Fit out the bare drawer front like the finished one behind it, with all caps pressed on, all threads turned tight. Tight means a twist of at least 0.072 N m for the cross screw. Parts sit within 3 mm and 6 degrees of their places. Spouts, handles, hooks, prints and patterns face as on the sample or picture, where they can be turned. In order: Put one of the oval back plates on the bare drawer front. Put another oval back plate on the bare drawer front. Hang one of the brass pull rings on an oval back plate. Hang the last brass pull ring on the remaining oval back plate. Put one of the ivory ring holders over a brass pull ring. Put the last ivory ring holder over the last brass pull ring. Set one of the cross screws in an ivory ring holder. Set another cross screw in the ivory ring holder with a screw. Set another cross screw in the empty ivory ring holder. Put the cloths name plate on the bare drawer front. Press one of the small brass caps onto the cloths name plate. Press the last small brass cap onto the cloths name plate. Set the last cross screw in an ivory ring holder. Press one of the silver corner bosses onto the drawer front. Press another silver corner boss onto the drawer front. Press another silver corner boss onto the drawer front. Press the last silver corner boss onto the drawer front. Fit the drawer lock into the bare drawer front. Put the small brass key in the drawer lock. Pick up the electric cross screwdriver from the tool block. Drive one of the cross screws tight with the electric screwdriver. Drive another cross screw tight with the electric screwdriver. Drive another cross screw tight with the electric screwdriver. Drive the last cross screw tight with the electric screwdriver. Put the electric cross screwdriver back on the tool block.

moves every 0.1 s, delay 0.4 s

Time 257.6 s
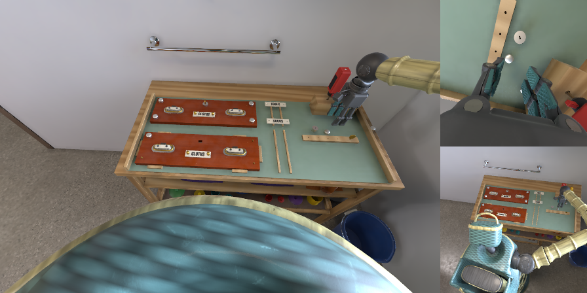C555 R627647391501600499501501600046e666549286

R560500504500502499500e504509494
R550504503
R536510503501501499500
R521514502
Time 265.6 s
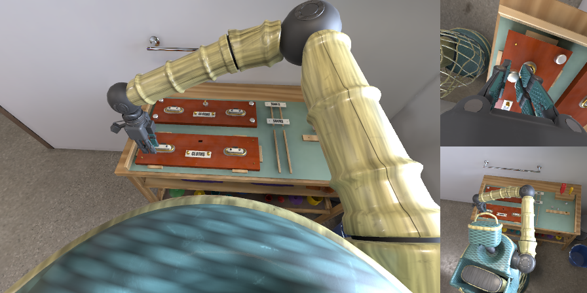C555 R430648353502600498506502600022e545547351

R501509500
R501505500
hold
hold
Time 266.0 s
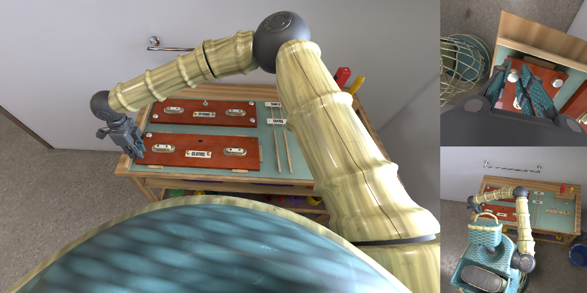C555 R420653351501600498506502600022e531551350

hold
R500500500
hold
R501501500
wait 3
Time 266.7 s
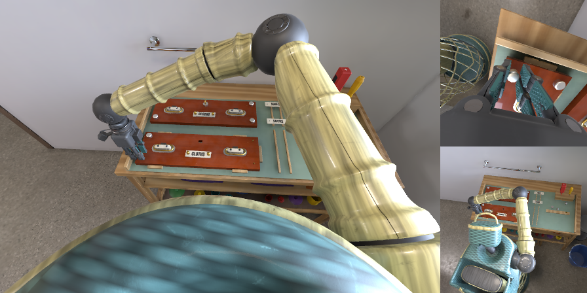C555 R420655351501600498506501600022e531552351

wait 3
R500501501e501505501
R500503501
R500504501
R499504501
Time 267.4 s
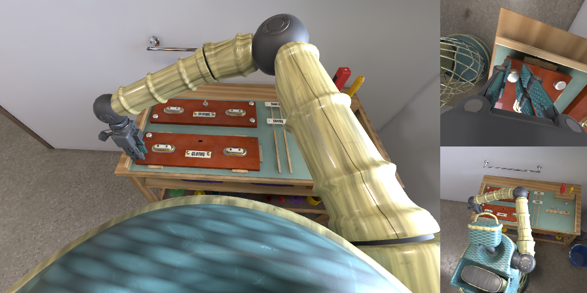C555 R420656351501600498506501600022e531552351

R499505500
R500506500
R500506500
R500505499
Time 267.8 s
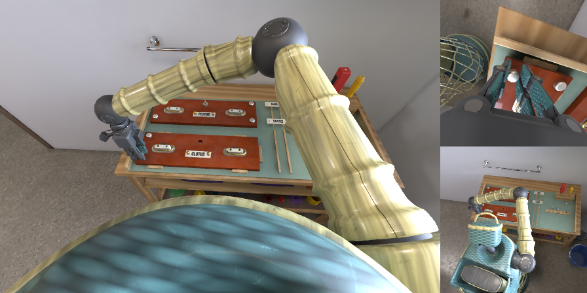C555 R420657352501600498506501600022e531554351

R500507499
R500510499
R500512499
R499513499
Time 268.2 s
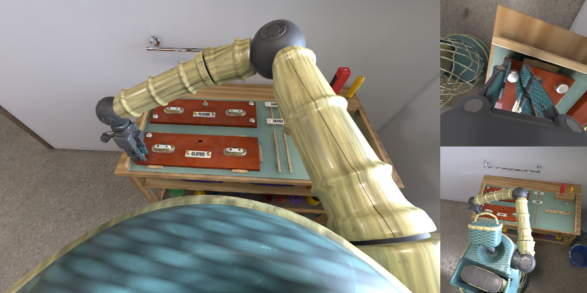C555 R420659352501600498506501600022e530555351

R499513499
R499511500e500509501
R499500501e500501500
hold
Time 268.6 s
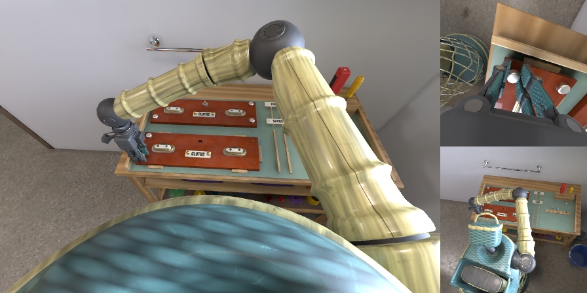C555 R420660352501600498506501600022e530555351

hold
hold
hold
hold
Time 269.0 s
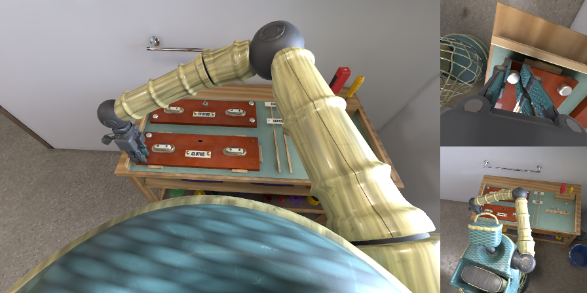C555 R420661352501600499506501600021e530555351

R500500500
hold
hold
hold
R500500500500500500510
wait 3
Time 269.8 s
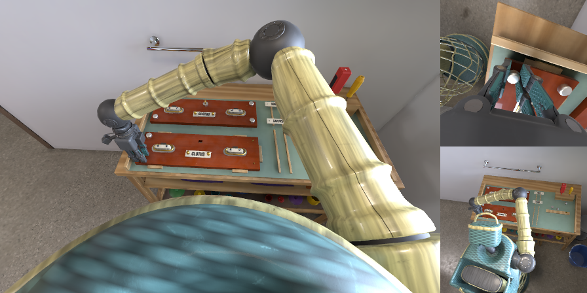C555 R420661352501600498506502600021e530555351

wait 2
R499494500
R499488500
R499485500
R498486500
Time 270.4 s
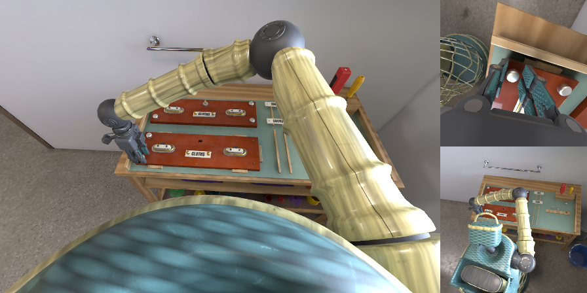C555 R420661352501600498506501600031e530555351

R495492501501500501500e497497499
R492499500e494502499
R493502500e496505500
R496501500501500500500
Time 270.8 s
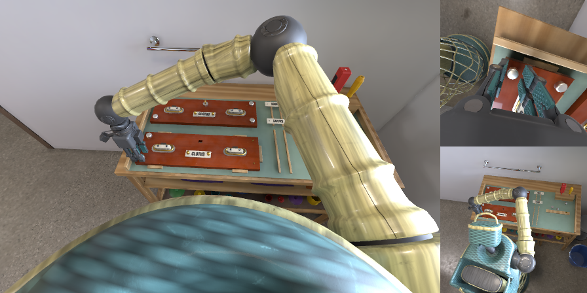C555 R420657352501600498506502600031e530553351

R498501500
hold
hold
R501500500500500500469
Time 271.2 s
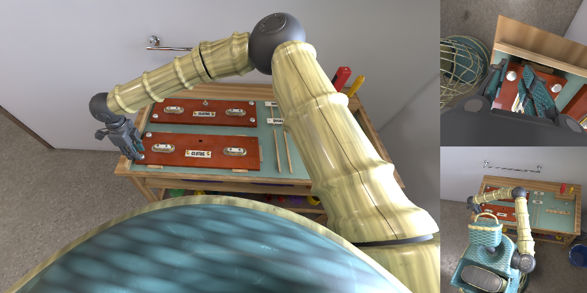C555 R417655352500600499506501600031e529552350

hold
R500499500
hold
hold
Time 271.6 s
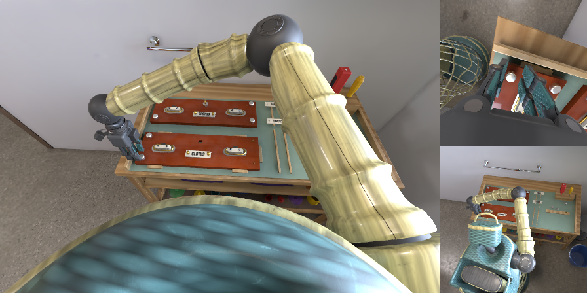C555 R417655352500600500506500600031e528553350

hold
hold
hold
R500501499
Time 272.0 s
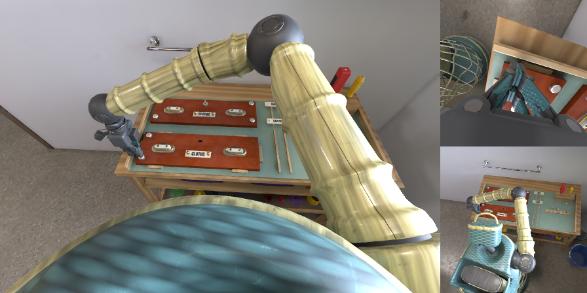C555 R417655352500600500506500600000e528552350

R500503499
R500505499
R500505500
R500505500
R500505500
R500506500
R500506500
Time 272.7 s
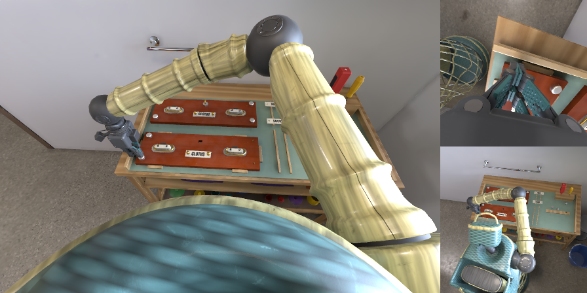C555 R417657352500600500506500600000e528553350

R500509500
R500511500
R500513500
R500515500e503513502
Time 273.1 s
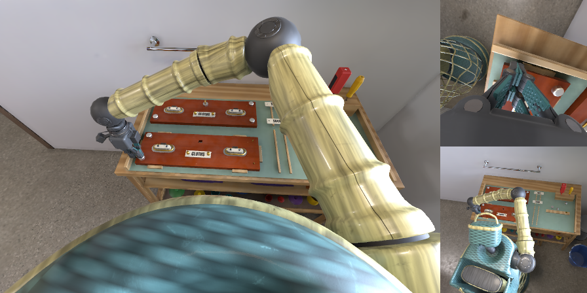C555 R417658352500600500506500600000e527554350

R500516500e503513502
R500501501e500498500
R500501500
hold
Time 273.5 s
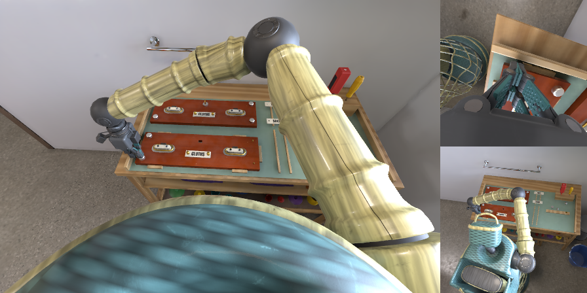C555 R416658352501600500506500600000e526554350

hold
hold
hold
R500493499
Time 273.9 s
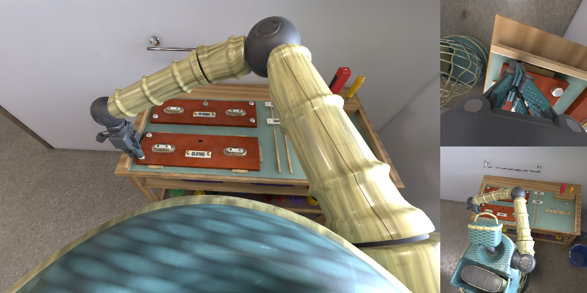C555 R417658352501600500506500600000e527553350

R501485499499500501540
R507477501500502501500
R517476504500504500500e520484501
R532483507500507500500e532486503
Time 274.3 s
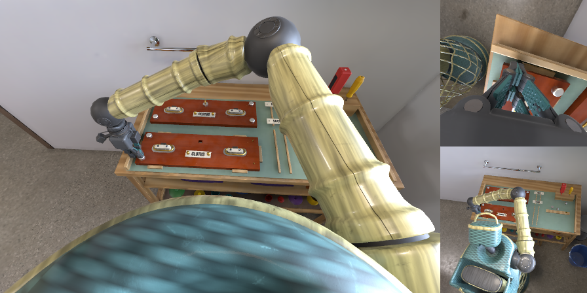C555 R417658352500600500506500600000e527553350

R545493508499510500500e542487503
R554498511499512500500e548487502
R559499511499513500500e553491501
R561500511500513499500e555492499
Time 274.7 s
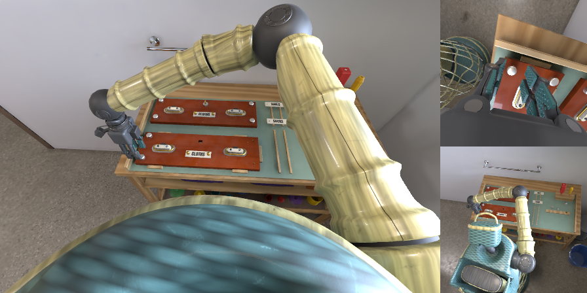C555 R420650353500600500508500600046e532547350

R561501512500513499500e553491496
R560500512499513500500e552490493
R560500512499513500500e553490490
R560500512500514499500e553491488
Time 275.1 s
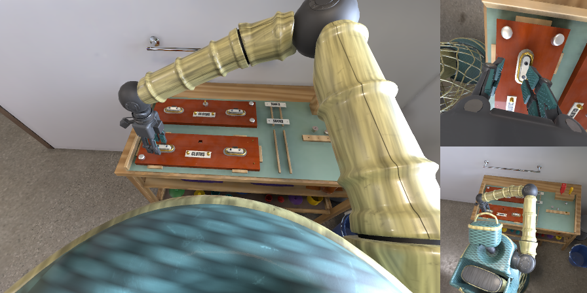C555 R442648357499600500525500597046e553542351

R560501511500514499500e549495487
R560500511499513499500e550494484
R560500512499513499500e549495482
R560500512500513499500e548495480
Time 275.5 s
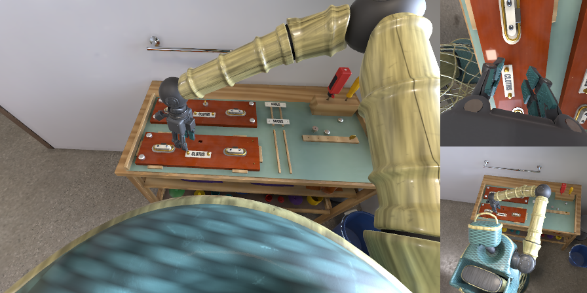C555 R469648362499600500544501590046e577538348

R560501511500513499500e548495478
R559500511499513500500e547497476
R560500512499514500500e544498475
R560500512500514499500e541499474
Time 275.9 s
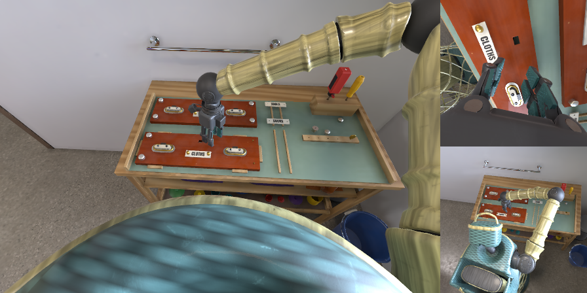C555 R499648367499600500564501577046e605535338

R560500512500513499500e539500473
R560500511500513499500e536501473
R559500512500513499500e536502472
R560500512500514499500e533503472
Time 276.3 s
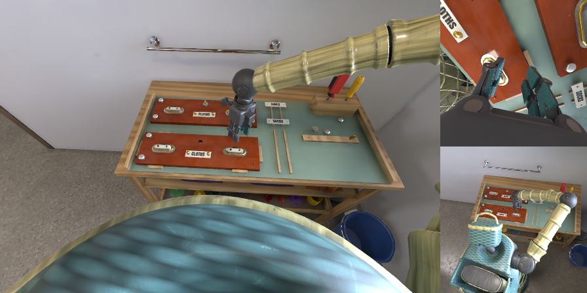C555 R522648372499600499576502565046e620534330

R560500512500514499500e531504472
R560500512500513499500e529504472
R559500512500513500500e525504474
R559500512500513500500e523503474
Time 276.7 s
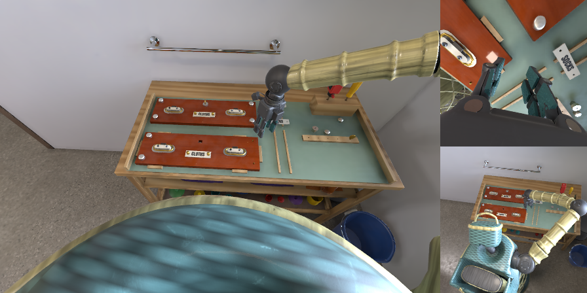C555 R548648377499600499588501548046e637535318

R560500511500514499500e521505476
R560500511500514499500e519505477
R559500511499513499500e516506480
R556501511499512499500e514506482
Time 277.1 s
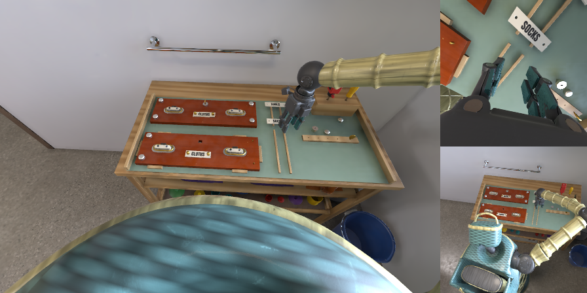C555 R575648382499600499596502529046e650537305

R551501511500511499500e511506486
R539507508500509499500e507507492
R524514504500506499500e504510498
R511516502e501508502
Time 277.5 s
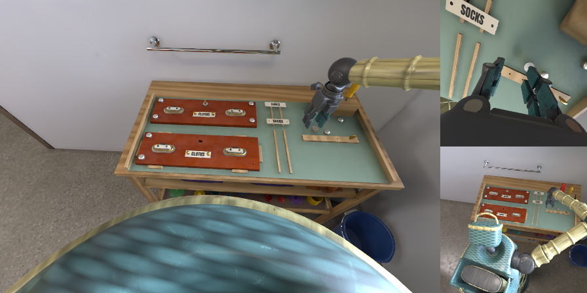C555 R601648387498600499600502509046e659539295

R503513501
R499508500
R498504500
R499502500
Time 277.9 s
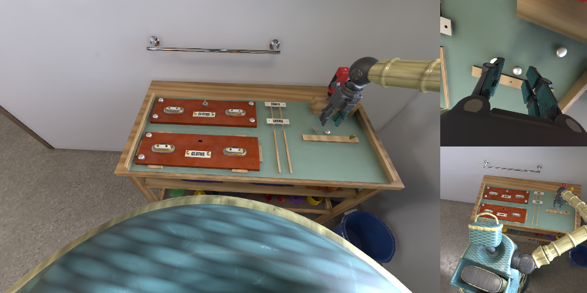C555 R619652390499600498600501495046e662543291

hold
hold
hold
hold
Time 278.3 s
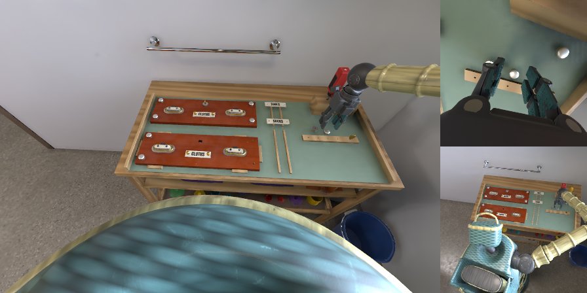C555 R620656390499600499600501495046e662545292

R499499500
hold
R499499500
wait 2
R501505500500501500488
R503512501
R503516501501500500500
R502515501501500500500
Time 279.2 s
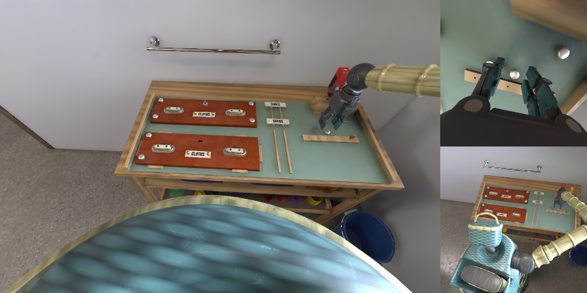C555 R619656390499600499600501495046e662545292

R501511500
R500507500e501505500
Re501505500
hold
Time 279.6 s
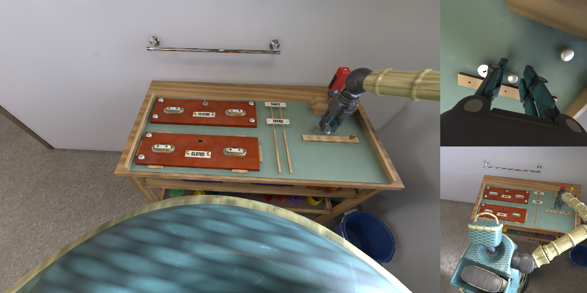C555 R620661390499600499600501494034e662546293

hold
R499499500500500500466
hold
hold
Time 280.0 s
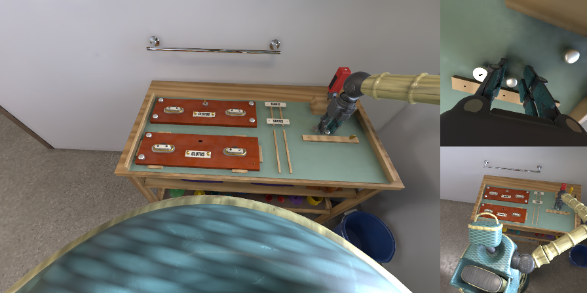C555 R621664391499600499600501494034e662549294

hold
hold
hold
R499492500
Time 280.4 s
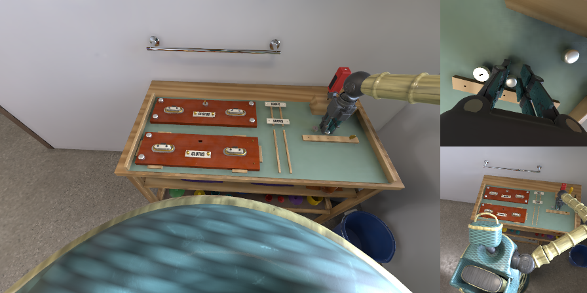C555 R621664391499600499600501494022e662549294

R499482500
R494470499
R487464497e500484494
R472470496e497486499
R458482493e492487507
R446493491e487489515
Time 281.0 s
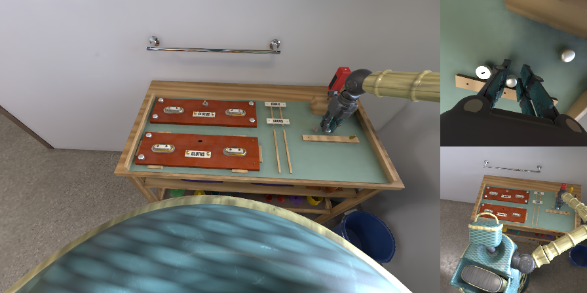C555 R621660391499600500600501494022e662547293

R440497491e483490520
R437499490e480491523
R437499489e478492525
R437499489e476492526
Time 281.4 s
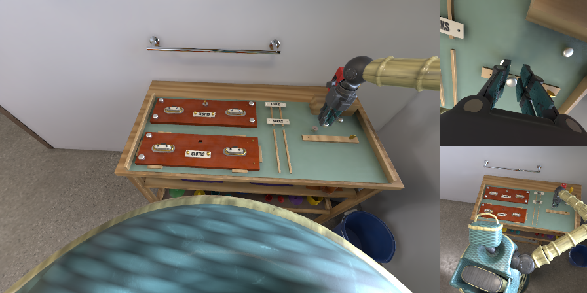C555 R609649389499600500600501494022e660540293

R437500490e474493527
R437500490e471494528
R438499490e469494528
R440499490e467494528
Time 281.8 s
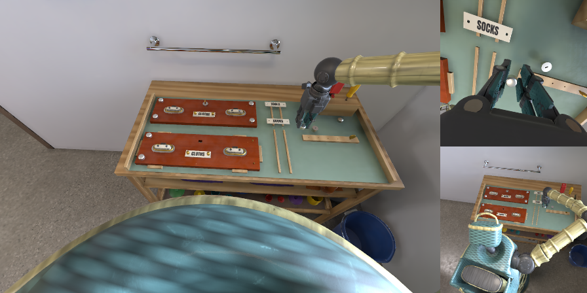C555 R583648384500600500600500494022e652536302

R444501490500501501500e467496526
R455506493e472501522
R470512495e480506517
R485514497
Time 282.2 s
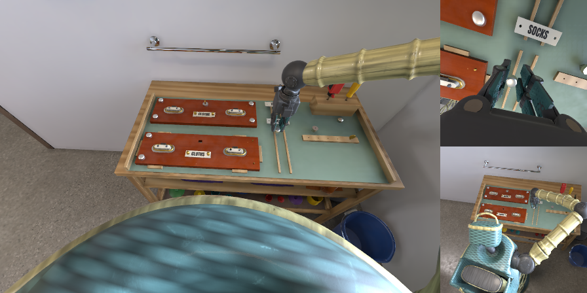C555 R556648380500600500600500494022e639532315

R495513499
R499509500
R500505500
R500502500
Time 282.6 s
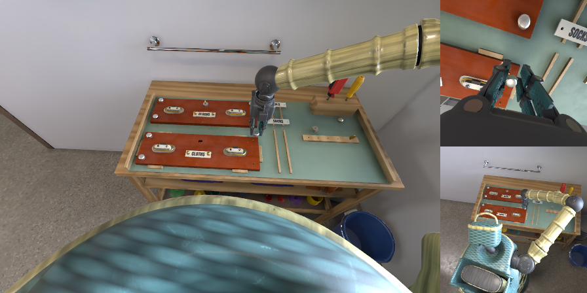C555 R536651377500600500600500493022e626532325

hold
hold
hold
hold
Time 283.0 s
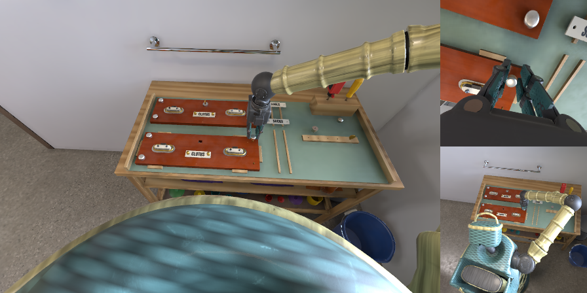C555 R535655377499600500600501493022e625534327

hold
R500501500
R501502499500499500500
R501504499
R500505499
R500506500
R500505500
R500505500e501506501
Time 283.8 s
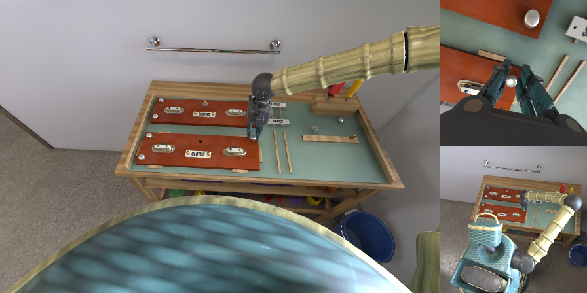C555 R535656377499600500600501494022e625535327

R500505500
R500506500
R499505500
R499505500
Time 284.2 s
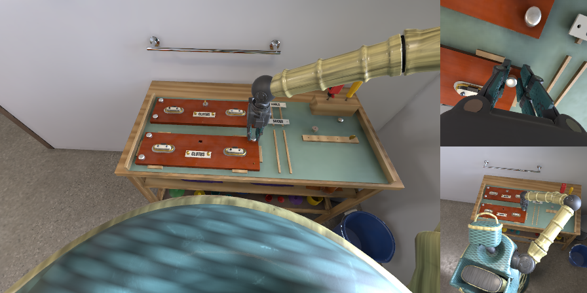C555 R535658376499600499600501494022e624536328

R500507500
R500510500
R500512500
R500513500
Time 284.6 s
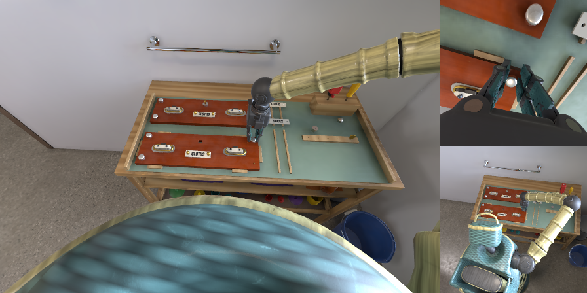C555 R535660377499600499600501494022e624537328

R500514500
R500500501500500500500
hold
R500500500
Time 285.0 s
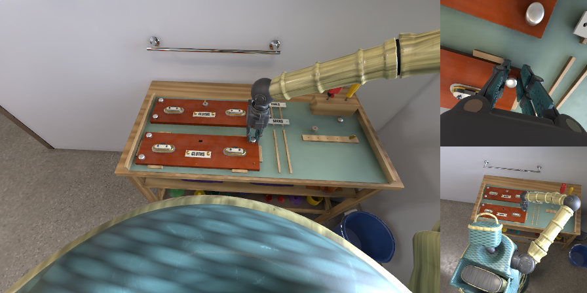C555 R535661377499600499600501494023e624538329

hold
hold
hold
R499500499500500501512
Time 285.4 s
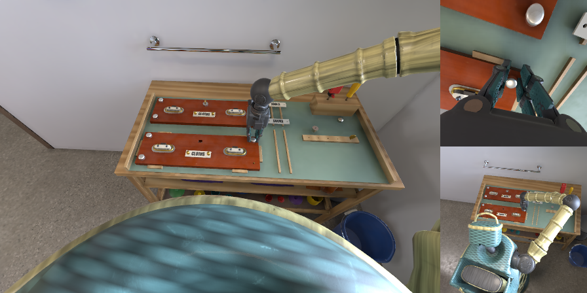C555 R535661377500600499600500494022e623537328

hold
hold
hold
hold
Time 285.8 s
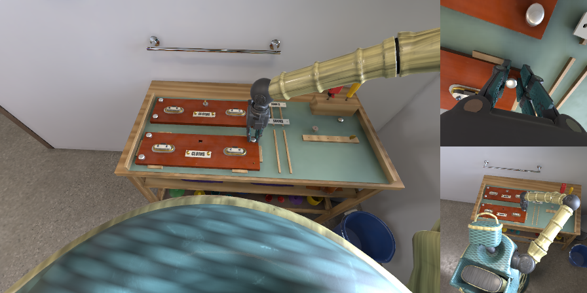C555 R535661377500600499600500494022e623537329

hold
R500493500
R501484500e504492495
R504472501e508487490
R510466502500500500512e512483485
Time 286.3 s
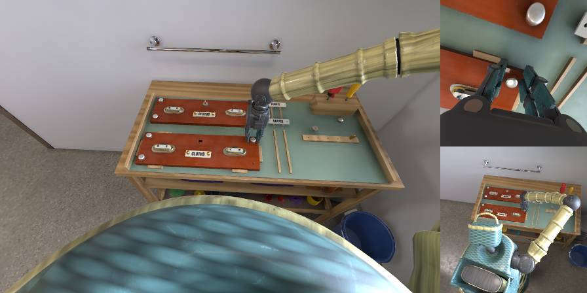C555 R535661377499600499600501494034e624537329

R523470506e519487481
R536480509e525493478
R548491511e529500476
R556498513e531506475
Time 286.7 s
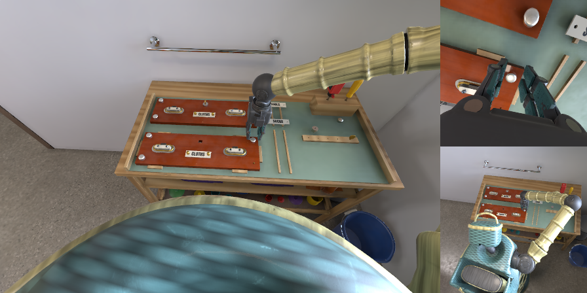C555 R536654377499600499600501494034e625534326

R559500514e530507475
R559501514e528508476
R559500514e525509477
R559500514e523510478
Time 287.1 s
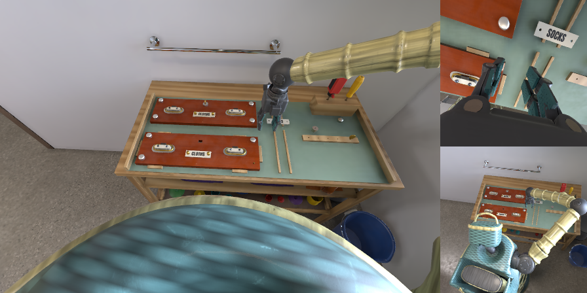C555 R551645380499600499600501494046e636530317

R558500514e520508479
R558501513e517508482
R558500514e516509483
R558500514e514509485
